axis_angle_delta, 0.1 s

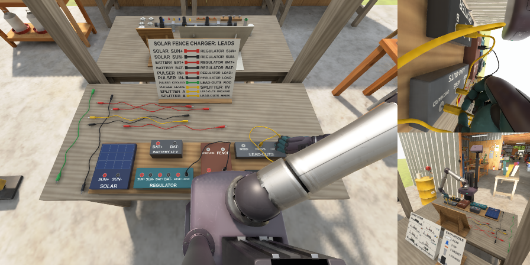R 336 -221 936, 68 40 -61, -50 87 0, 0, tips 17 35 107, 19 55 109, 6 43 67, -9 40 59, -21 40 54. Base. Head 0 62. Camera 5 151 1642, 47 0 -88, 0 -100 0

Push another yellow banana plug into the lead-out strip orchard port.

position: 0.0 0.0 -0.8; gripper: 0.0; thumb: 0.4 2.5 -1.8; index: 0.6 -2.3 -2.0; middle: 0.0 0.0 -0.3; ring: -0.1 0.1 -0.2; little: 0.0 0.1 -0.2
base: 0.0 0.0 0.0
